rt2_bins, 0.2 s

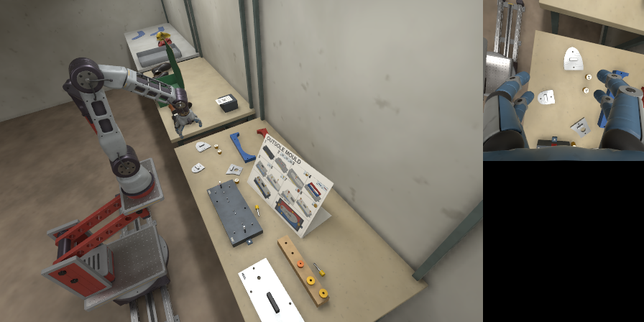R 654 124 226, 5 35 -94, 97 19 12, 105, tips 18 -60 147, 18 60 147, -18 60 147, -18 -60 147. Base. Camera 529 -1063 1035, 23 68 -69, 90 -42 -11

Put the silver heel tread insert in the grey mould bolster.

0 113 97 81 147 147 143 73 128 130 128 128 122 128 128 122 128 128 134 128 128 128 128
